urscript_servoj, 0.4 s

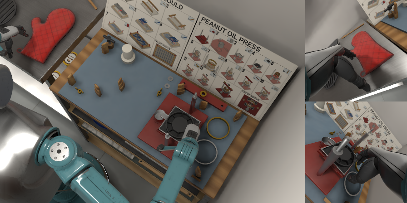R joints 100 115 -111 113 82 -38 -1, 326 -542 127, 2 -1 -100, 100 0 2, 48, tips 15 19 124, 24 81 126, 6 82 126. L joints 11 39 -8 134 28 -92 31, 415 281 122, 0 0 -100, -100 0 0, 96, tips 15 12 123, 21 -106 124, 4 -106 125. Torso joints 362. Base. Camera -57 -578 1387, 34 16 -92, 42 -91 -1
servoj([1.7510, 2.0065, -1.9357, 1.9716, 1.4239, -0.6670, -0.0182]) # right
rq_move(129) # right
set_thumb([0.015, 0.019, 0.124]) # right
set_index([0.024, 0.081, 0.126]) # right
set_middle([0.006, 0.082, 0.126]) # right
servoj([0.1956, 0.6817, -0.1343, 2.3330, 0.4878, -1.6124, 0.5361]) # left
rq_move(0) # left
set_thumb([0.015, 0.012, 0.123]) # left
set_index([0.021, -0.106, 0.124]) # left
set_middle([0.004, -0.106, 0.125]) # left
set_torso([0.362])
set_base([0.000, 0.000, 0.0000])

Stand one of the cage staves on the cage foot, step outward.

servoj([1.7982, 2.1492, -1.9563, 2.0626, 1.0324, -0.7695, 0.5488]) # right
rq_move(198) # right
set_thumb([0.015, 0.029, 0.124]) # right
set_index([0.024, 0.067, 0.125]) # right
set_middle([0.006, 0.067, 0.125]) # right
servoj([0.1970, 0.6815, -0.1348, 2.3327, 0.4878, -1.6135, 0.5361]) # left
